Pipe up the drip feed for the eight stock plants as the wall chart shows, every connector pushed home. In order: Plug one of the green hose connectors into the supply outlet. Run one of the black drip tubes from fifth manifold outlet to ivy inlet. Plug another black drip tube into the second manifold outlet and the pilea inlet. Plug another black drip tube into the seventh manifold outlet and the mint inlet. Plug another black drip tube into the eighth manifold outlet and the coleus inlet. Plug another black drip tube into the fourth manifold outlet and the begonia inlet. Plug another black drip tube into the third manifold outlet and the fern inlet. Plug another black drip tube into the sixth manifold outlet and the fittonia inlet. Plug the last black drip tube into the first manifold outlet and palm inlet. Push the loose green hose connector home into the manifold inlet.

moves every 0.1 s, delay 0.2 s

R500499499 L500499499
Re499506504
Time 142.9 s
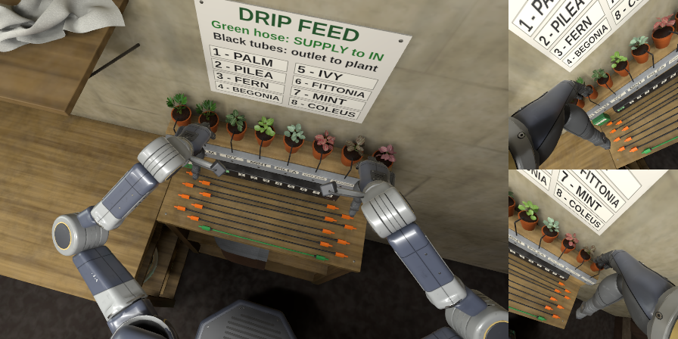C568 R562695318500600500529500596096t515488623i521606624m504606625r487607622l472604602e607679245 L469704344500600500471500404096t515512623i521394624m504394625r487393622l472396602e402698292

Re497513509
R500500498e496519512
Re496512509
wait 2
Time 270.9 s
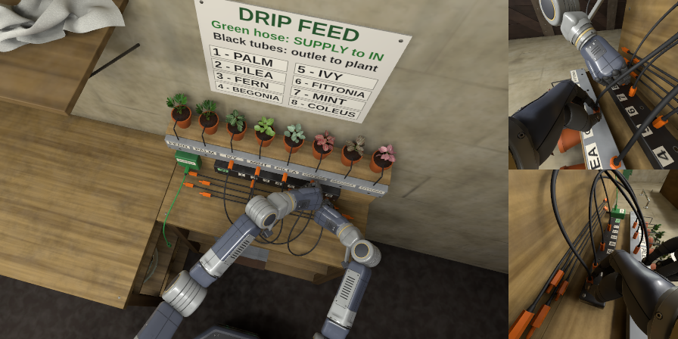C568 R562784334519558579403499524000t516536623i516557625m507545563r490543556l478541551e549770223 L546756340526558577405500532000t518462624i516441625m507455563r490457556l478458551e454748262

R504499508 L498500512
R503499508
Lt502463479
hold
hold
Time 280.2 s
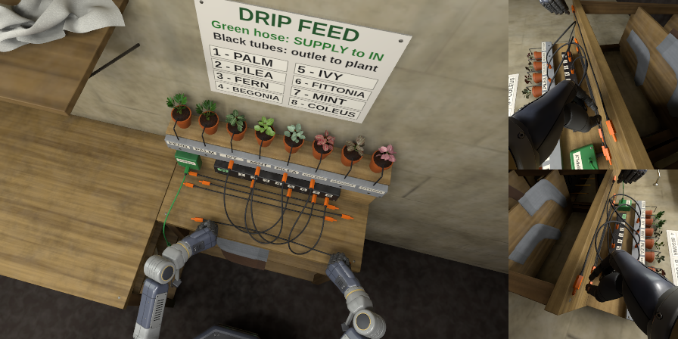C568 R573792290544562565418499557001t515535624i516558626m506544574r490540566l479539559e533790189 L461792319492561579401501490002t515466625i516441625m506456575r490459566l479461560e419791212

R501501499501519500500 L496500501501482500500t500499500
R500501500500519500500 L495500501501481499500
R501500500500519500500t500493500i499507500 L495500501500481499500t500506500i499493500
R501500499501519500500 L495500501500481500500
R501500499501519500500 L495500501501481500500
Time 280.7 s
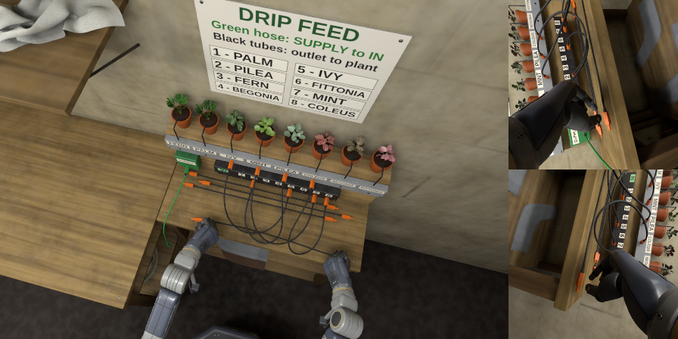C568 R575792290562562548440499580002t515535624i516559626m506544574r490540566l478539559e528791185 L458792319469561573409502459002t515465625i516441625m506456575r490459566l479461560e419791210

R501500498501519500500 L494500500501481500500
R501500497500519500500 L494500500500481500500
R501500497500519500500 L494499500500481499500
R502500498501519500500 L494499500501481499500
R503500498501519500500 L494500499501481500500
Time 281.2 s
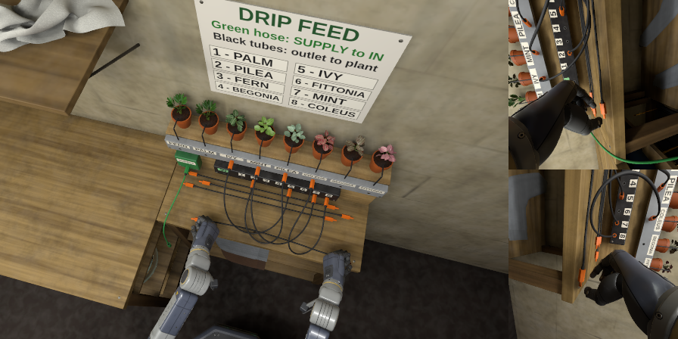C568 R576792288575562523472498596011t515528624i515565626m506544575r490540566l478539559e526791185 L454792319445561557429502429011t515472625i515435625m506456575r490459566l479461560e422791214

R503500497500519500500 L494500499500481500500
R502500498500519500500 L494500501500481500500
R502500500501519500500 L496500502500481500500
R502500502501519500500 L498501503500481499500
R501500502500514500500 L499501503501486499500
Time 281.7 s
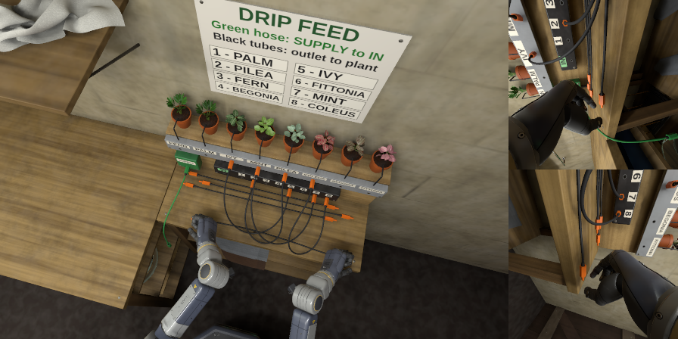C568 R578793286579562495508497600012t515528624i515565626m506544575r490540566l479539559e527790191 L450793319429561534459503409011t515472625i515435625m506456575r490459566l479461560e426789223

R499500500500507500500 L500500501500494500500
hold
L499499498500500500500
R500499500
R497501502499501500500t500501500i500499500 L503501502500499500500t500499500i500501500
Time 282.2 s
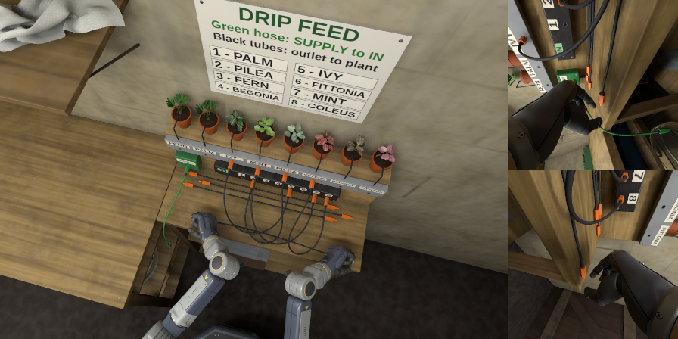C568 R578793286577562482525496597012t515528624i515565626m506544575r490540566l479539559e527788198 L450793319424562522475504403011t515472625i515435625m506456575r490459566l479461560e431786230

R491502506498505500500 L510503506499496501500
R488504508498507501500 L513504508498494501500
R489505507499507501500 L512505507498494500500
R492505505499505500500 L509506505498496500500
R495506502499503500500 L505506503499498500500
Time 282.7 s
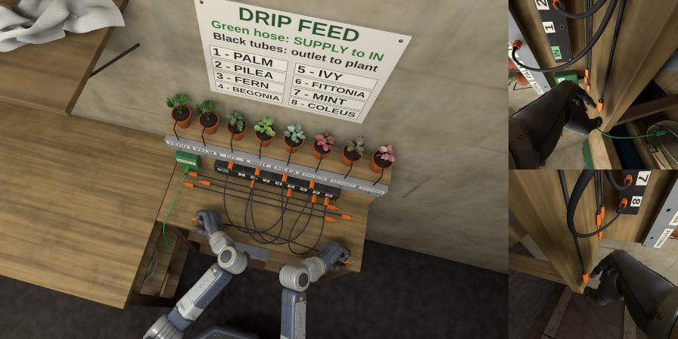C568 R574795289574562474533499594010t515529624i515564626m506544575r490540566l478539559e526786204 L455795322422561514483501402010t515471625i515436625m506456575r490459566l479461560e436782236

R496505499500502500500 L501505498500499500500
R497502496500501499500 L499503491501499500500
R498501493502501498500 L497501487503498500500
R498500493506501496500 L496500487507497501500
R498500493509501494500 L497501488511498501500
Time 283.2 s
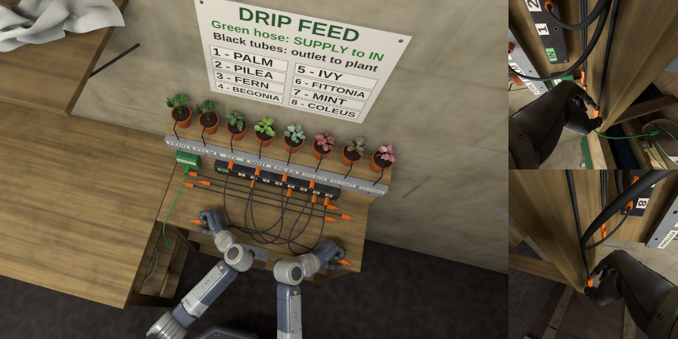C568 R572797289574561471537499593010t515529624i515564626m506544575r490540566l479539559e526786205 L456797321422561512486501401010t515471625i515435625m506456575r490459566l479461560e437782236

R498501493512501492500 L498501490515499500500
R498502494515500491500 L498501493517499500500
R498501495516500491500 L498501495518499500500
R498501496515501492500 L499502496518499499500
R499502497515501492500 L500502497517500499500
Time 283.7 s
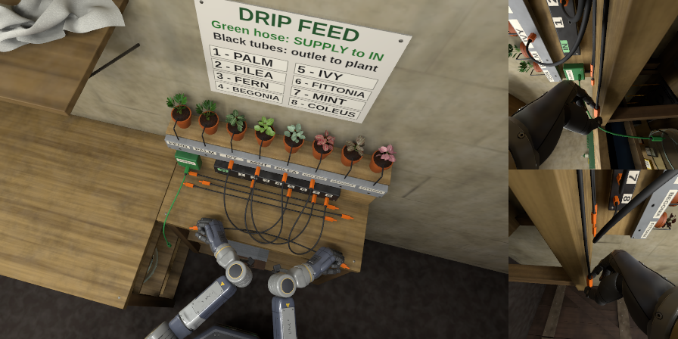C568 R572798286581556483536474589010t515529624i515564626m506544575r490540566l479539559e525789195 L454798316421556525489526404010t515471625i515436625m506456575r490459566l479461560e433786229

R499502498512500493500 L500502498513500500500
R499501498506500496500
L499500499502500500500
hold
Rt500505500i500494500 Lt500494500i501505500
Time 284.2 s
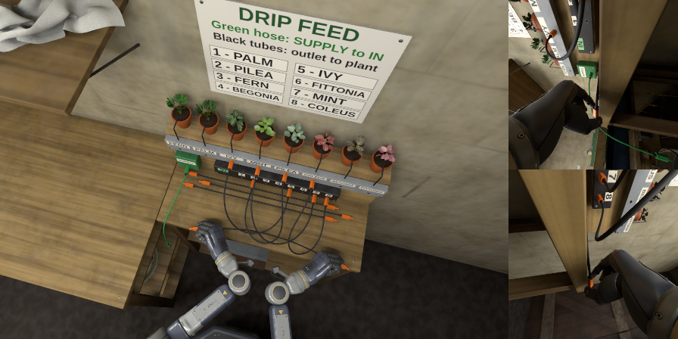C568 R571798286587549493533453582010t515529624i515564626m506544575r490540566l479539559e525791189 L454798316421549536489547412010t515471625i515436625m506456575r490459566l479461560e430788225

hold
Ri500498499 Lt500494500i501505500
Rt500504500 Lt500494500i500499500
Rt500504500 Lt500498499i500502499
Rt500504500 Lt501493497i501509497m500500498r500500499l500500499
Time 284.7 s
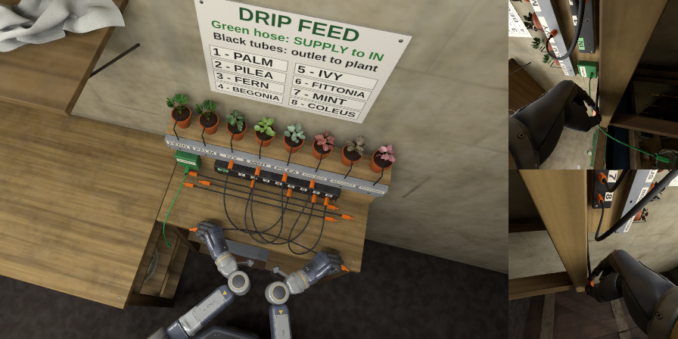C568 R571798286587549493533453582004t515533624i515560625m506544575r490540566l479539559e525791189 L454798316421549536489548413003t515465625i516439626m506456575r490459566l479461560e430788225

Rt500502499i500497499m500500499 Lt501489495i502515495m500500497r500500497l501500497
Rt501507497i502490497m500500497r500500498l500500498 Lt502485494i503517494m500500497
Rt501513495i502485495r500500497l501500497 Lt501485495m500500497r500500497l501499497
Rt501514495i502486495m500500497 Li502515495m500500497r499500497l501500497
Rm500500497r500500497l501501497 Lm500500497l500500498
